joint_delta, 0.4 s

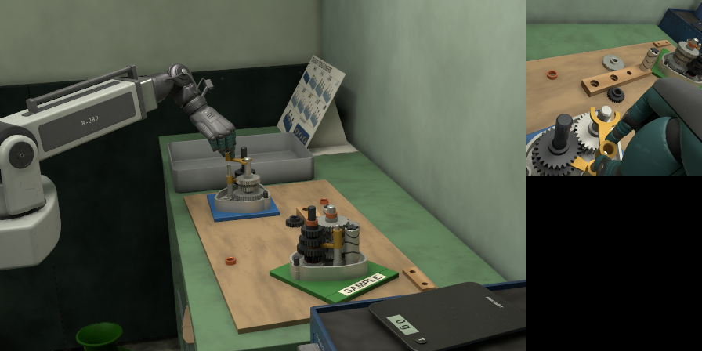R joints -37 97 26 -35 -83 98, 568 260 163, 20 20 -96, 57 -82 -5, 0, tips 16 33 122, 16 60 122, 7 32 70, -8 29 64, -17 31 56. Torso joints 680. Base. Camera 305 -1557 695, 18 93 -31, 98 -20 -4

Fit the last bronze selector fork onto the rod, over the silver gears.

R500481498498515511500t502514495i502487496m500500500r500500499l500500501 B500500500
